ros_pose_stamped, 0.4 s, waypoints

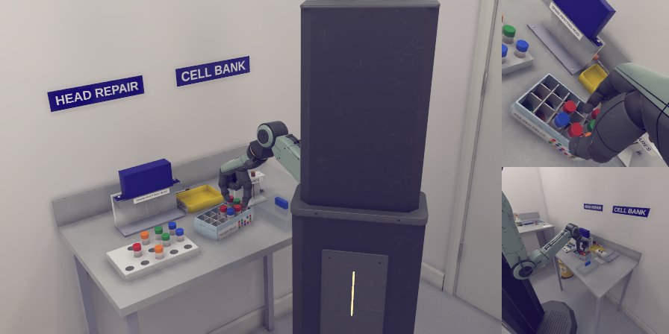R 299 378 93, 1 2 -100, 40 91 2, 28, tips 19 24 148, 19 89 150, 8 52 89, -13 48 79. Base. Camera -1081 -27 821, 89 23 -40, 23 -97 -4
pose: {position: {x: 0.2994, y: 0.3782, z: 0.0929}, orientation: {x: 0.206, y: 0.979, z: 0.011, w: 0.001}}
gripper: {position: 0.0278}
thumb: {thumb_x: 0.0191, thumb_y: 0.0235, thumb_z: 0.1484}
index: {index_x: 0.0194, index_y: 0.0889, index_z: 0.1502}
middle: {middle_x: 0.0083, middle_y: 0.0520, middle_z: 0.0890}
ring: {ring_x: -0.0135, ring_y: 0.0482, ring_z: 0.0795}
base: {forward: 0.0000, left: 0.0000, turn_left: 0.000}

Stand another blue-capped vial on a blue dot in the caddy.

pose: {position: {x: 0.2049, y: 0.5068, z: 0.0961}, orientation: {x: 0.027, y: 1.000, z: 0.004, w: 0.001}}
gripper: {position: 0.0276}
thumb: {thumb_x: 0.0195, thumb_y: 0.0244, thumb_z: 0.1484}
index: {index_x: 0.0193, index_y: 0.0887, index_z: 0.1502}
middle: {middle_x: 0.0083, middle_y: 0.0522, middle_z: 0.0891}
ring: {ring_x: -0.0135, ring_y: 0.0482, ring_z: 0.0788}
base: {forward: 0.0003, left: 0.0000, turn_left: 0.000}
